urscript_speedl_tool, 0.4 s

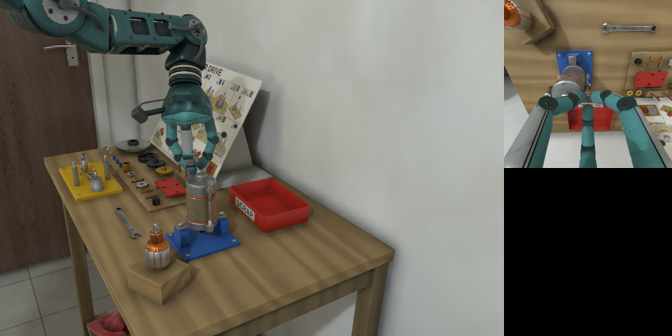R -108 336 811, 6 100 5, -1 -5 100, 12, tips 0 -14 153, 12 7 152, -13 7 152. Base. Camera 494, 1 39 92, 100 -2 0

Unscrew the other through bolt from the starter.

speedl(in_tool([0.003, -0.001, 0.013, 0.01, 0.04, -1.15]), a=5)
rq_move(255)
set_thumb([0.000, 0.013, -0.006])
set_index([-0.017, -0.010, -0.011])
set_middle([0.013, -0.010, -0.010])
set_base([0.000, 0.000, 0.000])
